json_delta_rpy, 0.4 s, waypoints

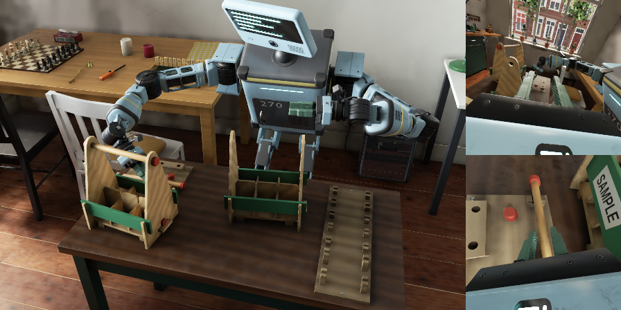R 578 -418 37, 25 69 -68, 94 0 34, 29. L 478 91 338, 12 -99 0, -99 -12 0, 36. Base. Camera 1741 263 1010, -79 -24 -56, -27 96 -2

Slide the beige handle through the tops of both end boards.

{"right": {"position": {"x": 0.4, "y": 2.5, "z": -2.5}, "rotation": {"roll": 0.0, "pitch": 0.1, "yaw": 0.0}}, "left": {"position": {"x": -0.3, "y": -0.1, "z": 0.5}, "rotation": {"roll": 0.0, "pitch": -0.1, "yaw": 0.0}}, "base": {"forward": -0.1, "left": 0.2, "turn_left": 0.0}}
